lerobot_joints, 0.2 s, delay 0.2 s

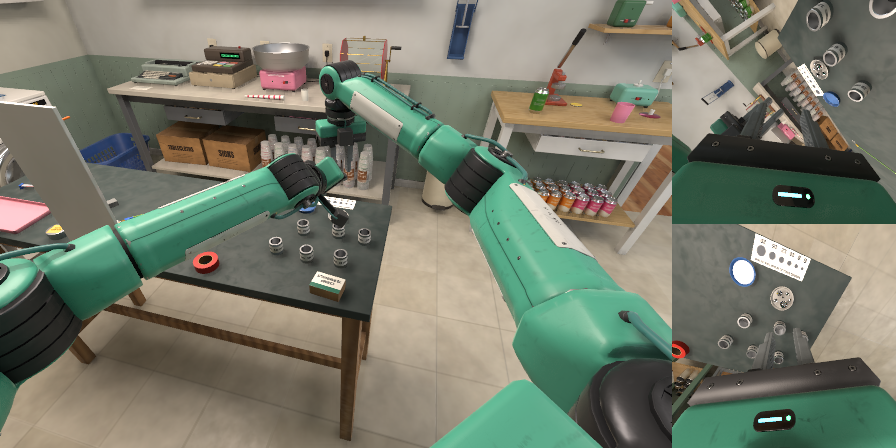R joints 84 39 -64 56 72 -106 -152, 750 -428 1000, 0 -1 -100, -25 -97 1, 27. L joints 86 -13 -89 64 -131 39 -91, 673 -358 1012, 54 -68 -50, 33 71 -62, 50. Torso joints 580. Camera 130 -47 1384, 68 -40 -62, -51 -86 0
{"right_j1.pos": 84.3, "right_j2.pos": 38.9, "right_j3.pos": -63.8, "right_j4.pos": 55.7, "right_j5.pos": 72.2, "right_j6.pos": -105.7, "right_j7.pos": -152.3, "right_grip.pos": 25, "left_j1.pos": 86.5, "left_j2.pos": -12.8, "left_j3.pos": -88.6, "left_j4.pos": 64.4, "left_j5.pos": -130.8, "left_j6.pos": 38.9, "left_j7.pos": -91.2, "left_grip.pos": 46, "t1.pos": 579.8}

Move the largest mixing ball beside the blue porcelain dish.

{"right_j1.pos": 84.4, "right_j2.pos": 38.9, "right_j3.pos": -64.0, "right_j4.pos": 55.5, "right_j5.pos": 72.4, "right_j6.pos": -105.5, "right_j7.pos": -152.3, "right_grip.pos": 25, "left_j1.pos": 86.6, "left_j2.pos": -12.9, "left_j3.pos": -89.0, "left_j4.pos": 64.2, "left_j5.pos": -130.8, "left_j6.pos": 38.6, "left_j7.pos": -90.9, "left_grip.pos": 46, "t1.pos": 536.7}
